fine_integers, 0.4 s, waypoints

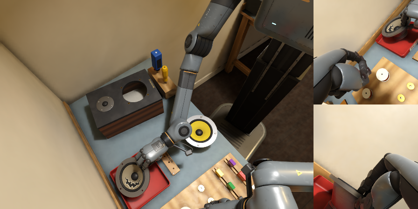R 683 -170 122, 66 -16 -74, 72 -15 68, 7, tips 17 19 124, 23 42 122, 6 44 122, -13 48 121. L 620 120 253, -16 5 -99, -87 47 17, 0, tips 35 -77 95, 30 -110 121, 6 -40 64, -13 -38 59. Base. Camera 711 28 928, -30 -38 -87, -68 73 -9
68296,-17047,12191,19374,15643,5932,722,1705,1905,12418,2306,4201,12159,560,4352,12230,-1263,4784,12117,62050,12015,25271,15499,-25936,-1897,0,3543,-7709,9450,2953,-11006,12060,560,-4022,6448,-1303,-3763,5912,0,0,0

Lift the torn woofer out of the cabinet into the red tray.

66736,-16764,10106,19454,15689,5876,1636,1690,1669,12298,2469,5610,12389,560,5528,12309,-1323,5741,12118,62141,11997,25231,15495,-25928,-1909,0,3539,-7757,9416,2958,-11082,12058,560,-4024,6438,-1284,-3767,5903,3,0,2
